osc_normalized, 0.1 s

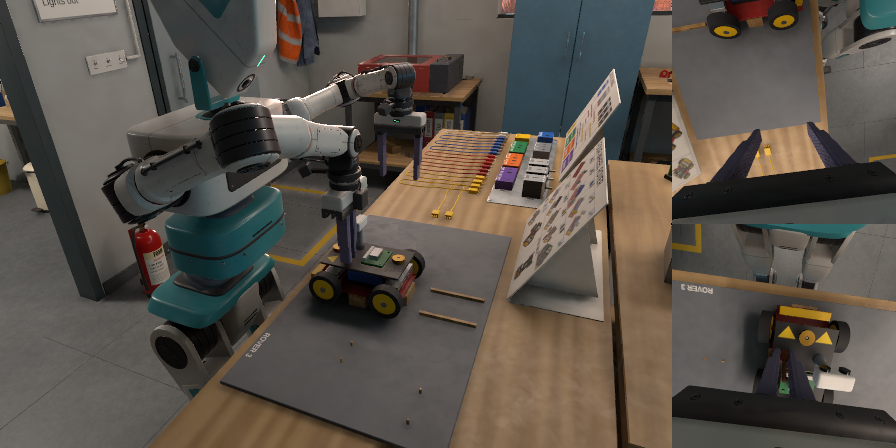R 342 23 116, 0 0 -100, 1 100 0, 15. L 339 379 177, 0 0 -100, -100 1 0, 84. Base. Camera 733 -789 658, -41 79 -46, 90 43 -5

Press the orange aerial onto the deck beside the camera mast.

[0.000, 0.000, 0.000, 0.000, 0.000, 0.000, 1.00, 0.000, 0.000, 0.000, 0.000, 0.000, 0.000, -0.32, 0.000, 0.000, 0.000]
